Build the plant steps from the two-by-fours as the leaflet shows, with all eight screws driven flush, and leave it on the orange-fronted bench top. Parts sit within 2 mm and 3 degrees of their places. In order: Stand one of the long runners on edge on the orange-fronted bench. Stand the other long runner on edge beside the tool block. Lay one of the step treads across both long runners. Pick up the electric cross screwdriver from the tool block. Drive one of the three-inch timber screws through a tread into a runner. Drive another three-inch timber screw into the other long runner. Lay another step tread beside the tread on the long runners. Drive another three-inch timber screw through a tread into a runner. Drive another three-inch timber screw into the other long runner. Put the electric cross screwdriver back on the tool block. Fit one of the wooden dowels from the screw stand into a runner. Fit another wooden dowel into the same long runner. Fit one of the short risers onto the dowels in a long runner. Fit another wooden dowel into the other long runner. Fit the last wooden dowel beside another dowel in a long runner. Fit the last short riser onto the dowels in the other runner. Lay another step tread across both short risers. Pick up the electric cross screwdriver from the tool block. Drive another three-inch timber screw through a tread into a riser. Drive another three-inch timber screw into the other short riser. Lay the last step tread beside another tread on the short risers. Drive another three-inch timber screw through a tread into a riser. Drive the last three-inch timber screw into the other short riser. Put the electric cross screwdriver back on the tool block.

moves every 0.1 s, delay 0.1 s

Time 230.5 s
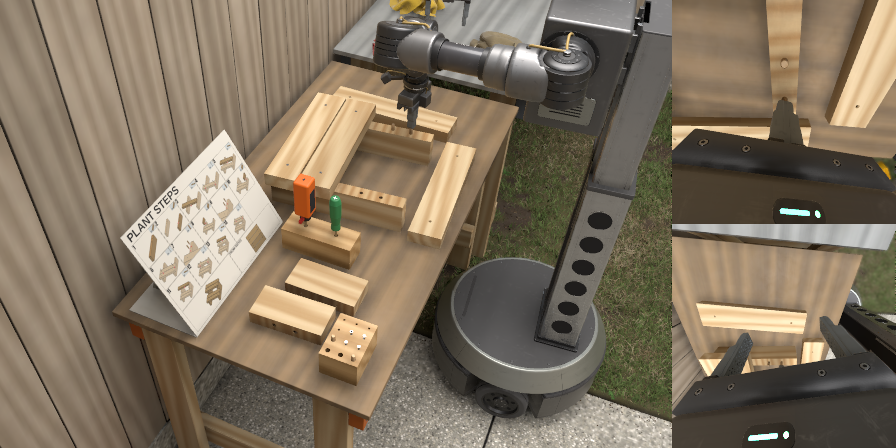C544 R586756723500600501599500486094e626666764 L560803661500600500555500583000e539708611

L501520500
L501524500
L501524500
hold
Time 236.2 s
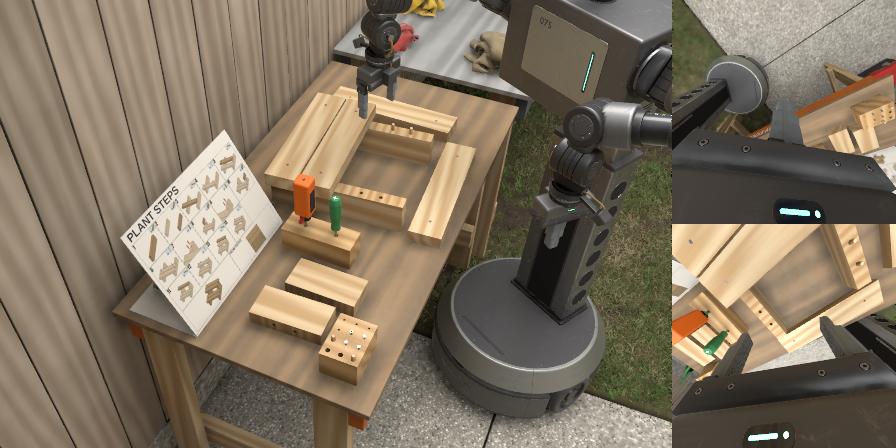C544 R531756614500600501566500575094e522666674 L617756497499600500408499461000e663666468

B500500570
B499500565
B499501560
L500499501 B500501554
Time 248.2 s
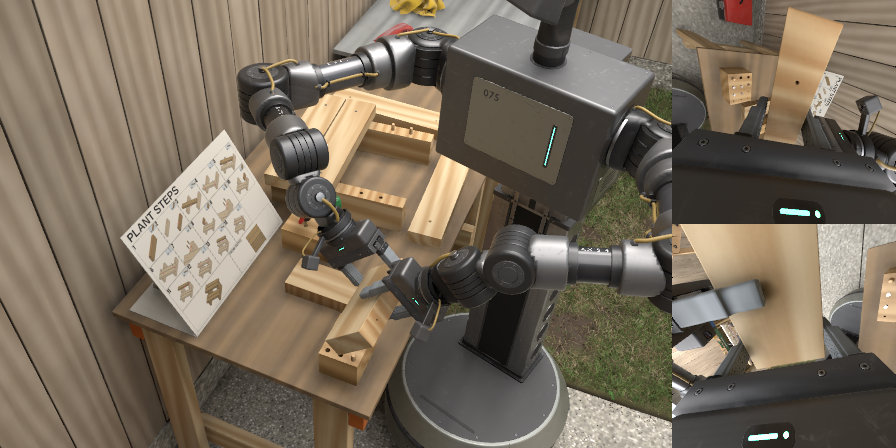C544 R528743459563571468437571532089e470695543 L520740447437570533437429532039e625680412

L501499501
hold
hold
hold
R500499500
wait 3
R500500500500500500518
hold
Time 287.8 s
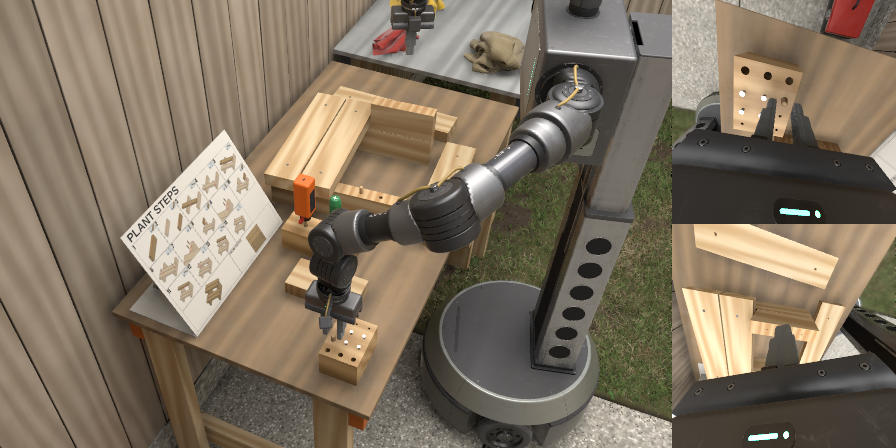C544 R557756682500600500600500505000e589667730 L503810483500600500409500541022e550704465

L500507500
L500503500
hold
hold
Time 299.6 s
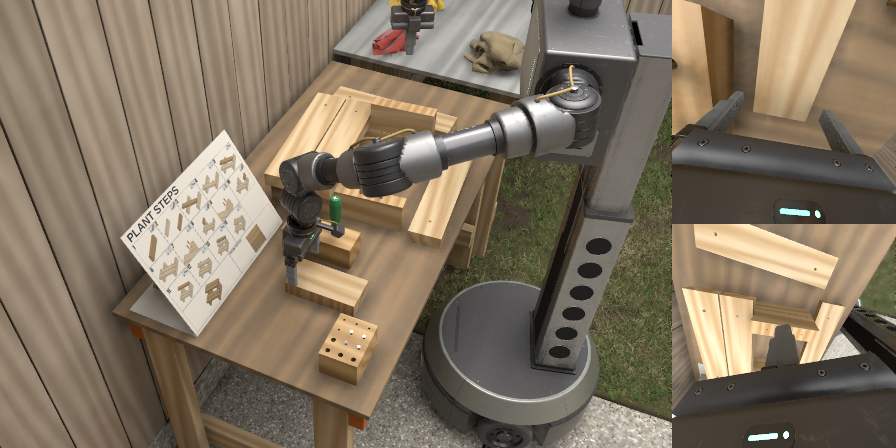C544 R557756682500600500600500505000e589667730 L486817538500600500458500409106e527713509

hold
L500515500
L500530500e500519512
L501536500
L500527500
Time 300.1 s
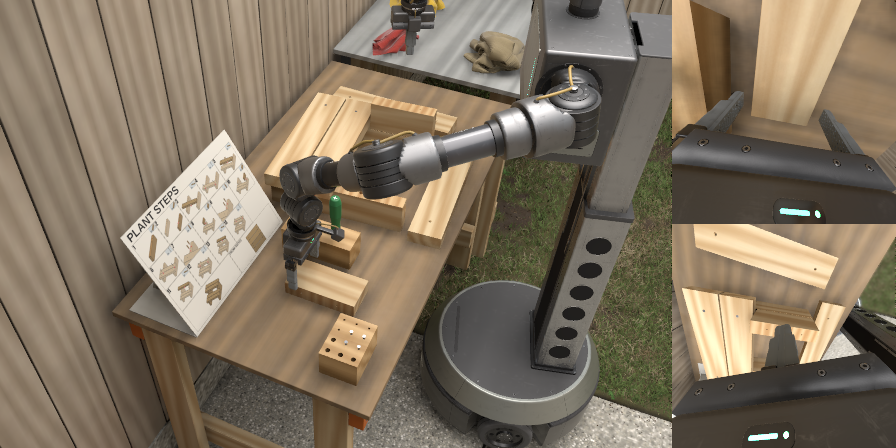C544 R557756682499600500600501505000e589667730 L486823538500600500458500409106e527717510

L500515500
L501506500
hold
L500500500500500500467
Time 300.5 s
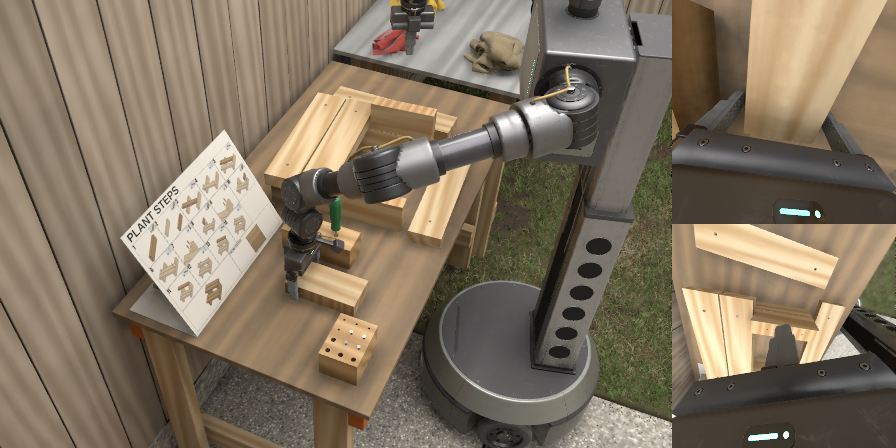C544 R556756682500600500600500505000e589667730 L486830538500600500458500409106e528722513

hold
hold
hold
hold
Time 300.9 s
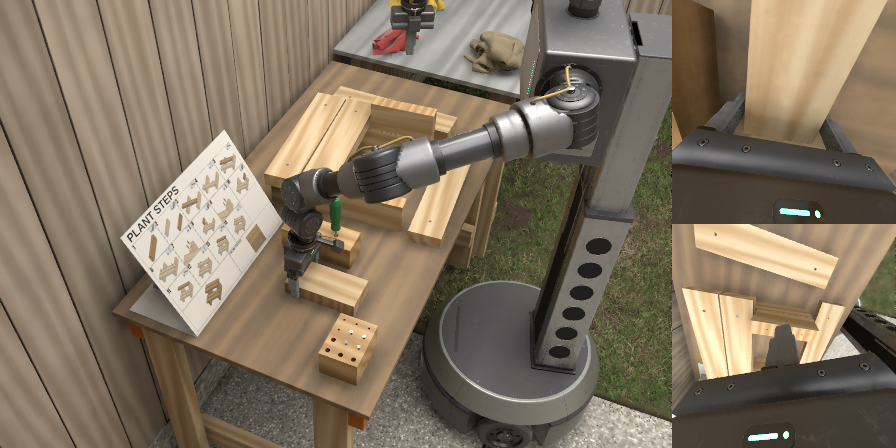C544 R556756682500600500600500505000e589667730 L486830538500600500458500409089e528722514

hold
hold
hold
R496500487497494501540 L500481499
R491501474493487502540 L500461500
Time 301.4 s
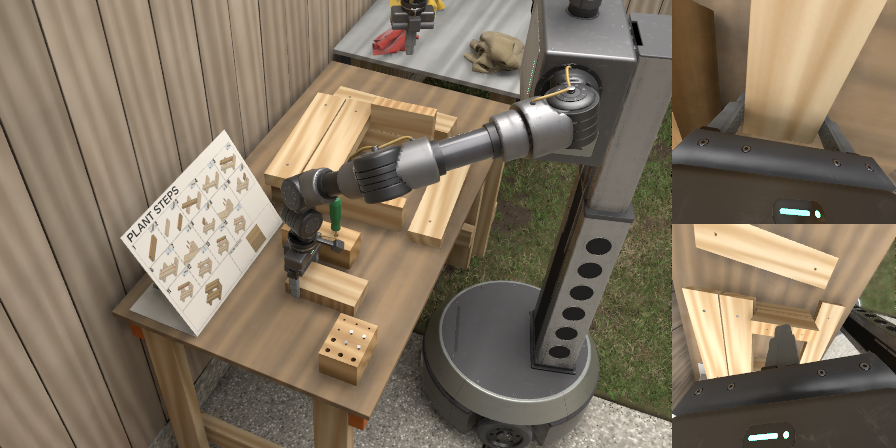C544 R556756682499600500600501505000e589667730 L486830538500600500458500409089e528722514

R488501463488479503540 L499439500e497457481
R487501459486475505540 L501429500e499449482
R487500459484471508540e496507499 L501422500e501447483
R487500460483469510532e498516505 L503421502e504448485
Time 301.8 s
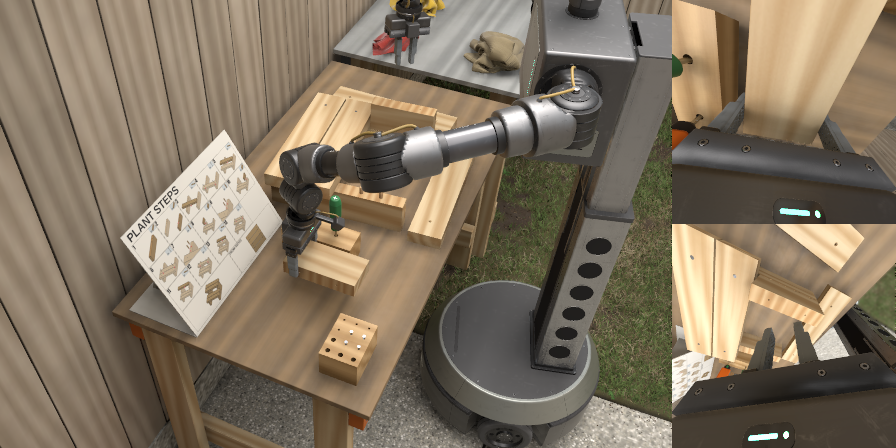C544 R551756668497599484594508532035e586670729 L485807538499600500458500409089e527708506

R488499461482469512500e500521508 L511424506500500499500e506452487
R488499461482469514500 L521428512e508455488
R487499461483470516500 L537440522e509459490
R488499461483471518500 L551454529e508463496
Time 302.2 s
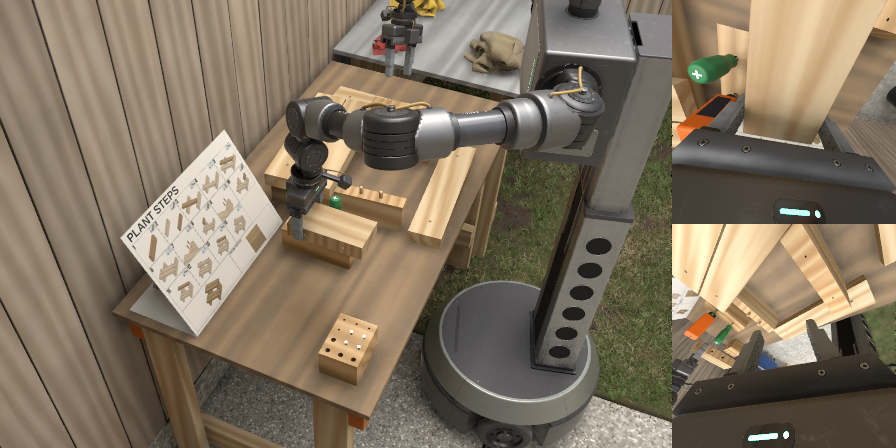C544 R546756653493592461571533563060e585676730 L490779541499600500458500409089e529690500

R487498461484473519500 L561469534e505471503
R488499463485476519500 L563479537500502498500e502479508
R488499465487480518500 L557485537503511498500e500488509
R489499468489483516500 L548487536506522498500e500491507
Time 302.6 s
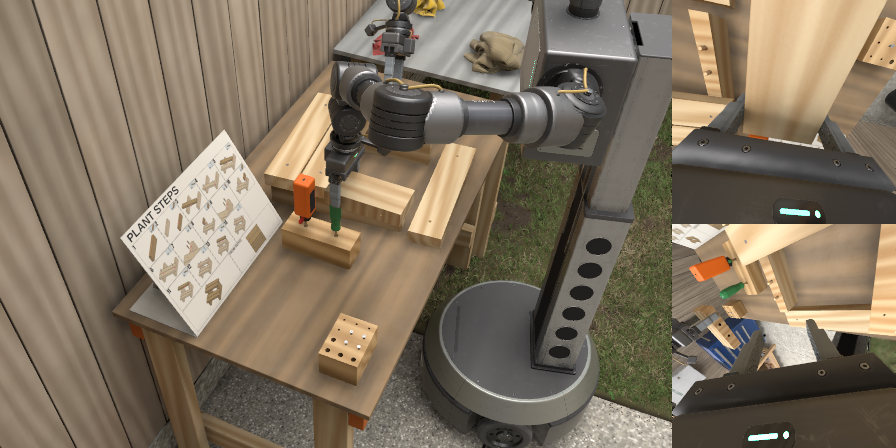C544 R541756638489580440535559573060e582685731 L513768554499600500457500410089e532678499

R490499471492488512500 L536490532508531499500e500495502
R492499476494492509500 L529491529510537500500e501498500
R495499485497496505500 L524492527511540501500e501501496
L521492526512541503500e501505494
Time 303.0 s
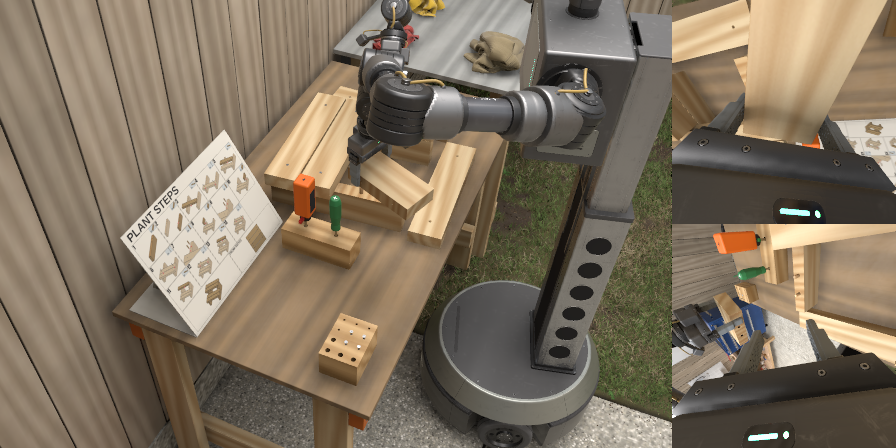C544 R537755628488571431514570570060e578691728 L526764566501599512424508436089e532676501

L518493526512540505500e499510494
R501500501 L516493525512540507500e499510495
L514493526512540508500e499507497
L514493525513540509500e500506498
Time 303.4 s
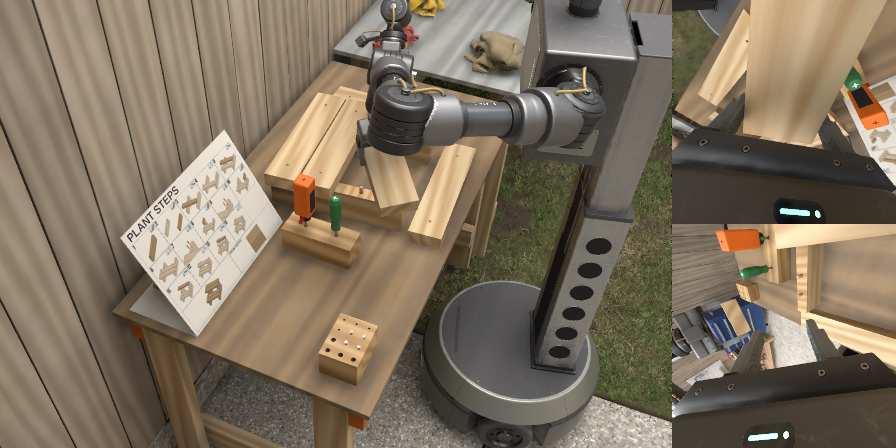C544 R537755627487571431513570570060e577691728 L533762576504596526401508487089e532679498

L513492525513539511500e500505499
L512492525513538513500e499506499
L511493525514538515500e499509500
L511493525514537516500e498511499
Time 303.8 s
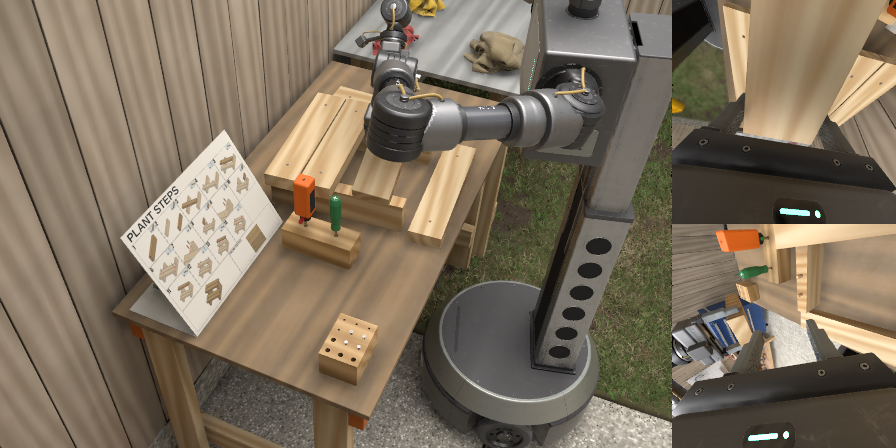C544 R537756627487571431513570570060e577691728 L538759586507591540408490539089e532681498

L511493525514537518500e498509502
L512493526514536519500
L512495527514535520500
L512497528515533521500
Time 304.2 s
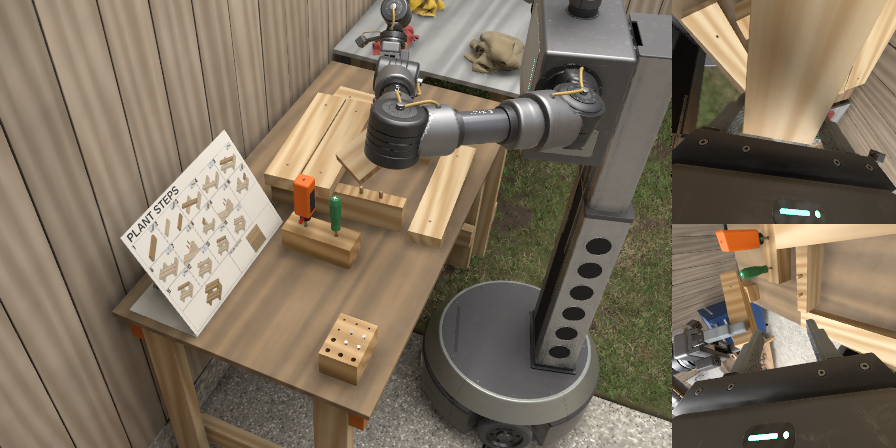C544 R537756627487571431513570570060e577691728 L542757596510584553442461572089e531685498

L512503529515532522500
L513509529515531523500
L511517525514527522500
Re500500500 L509524520512522520500e497534506
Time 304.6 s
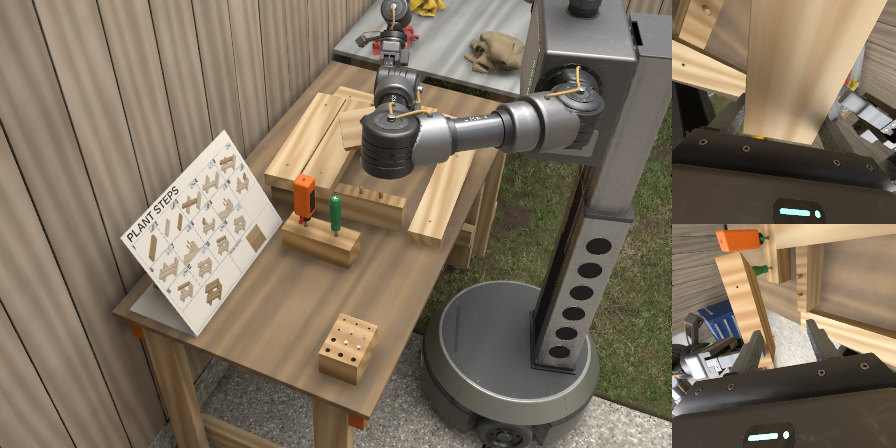C544 R537755627487571431513570570060e577691728 L547759607513575565490436576089e528694501

L506532512508514513500e499533504
L504535507
L501525502
L501511500
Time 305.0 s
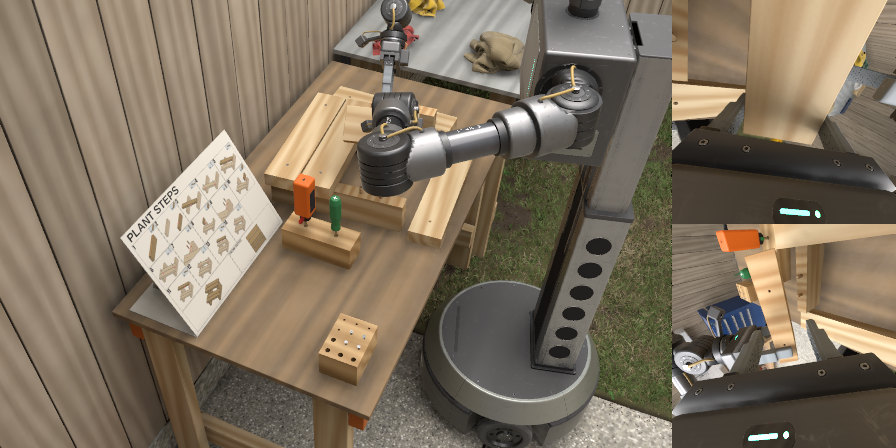C544 R537756627487571431513570570060e577691728 L549771612514571569512429570089e528707504

hold
hold
L500499500500500501500
R499506494
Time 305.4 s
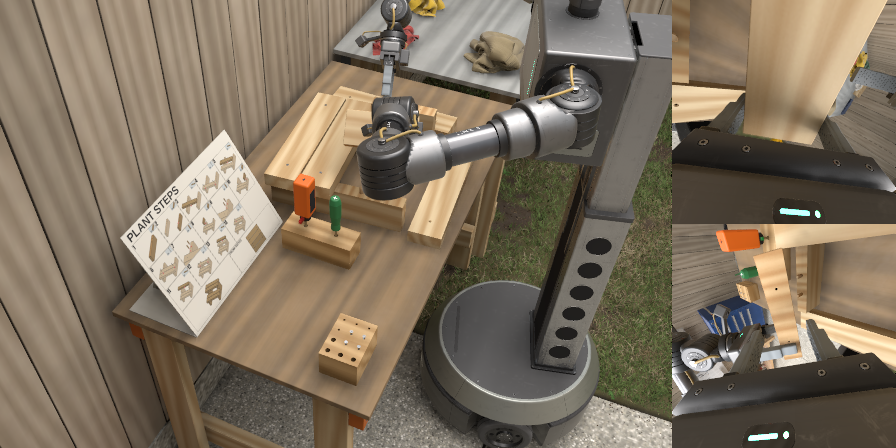C544 R537755627487571431513570570060e577691728 L550773612514571569512429570089e528709504

R497516484499499500500
R495525476
R495528472
R496526474
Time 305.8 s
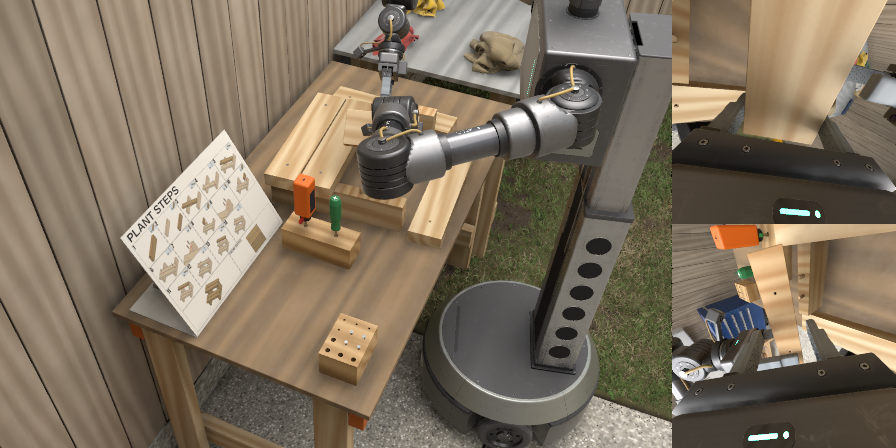C544 R536762621488570430512571569060e573695724 L549773612513571569512429570089e528709504

R497521478
R498514486
hold
hold
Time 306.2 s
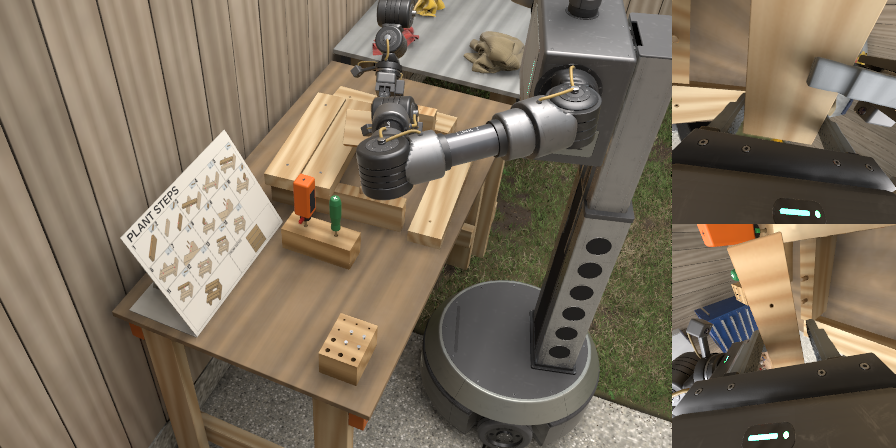C544 R534770613488571430512571569060e567702717 L549773612513571569512429570089e528709504

hold
R501499500500500500462
hold
hold
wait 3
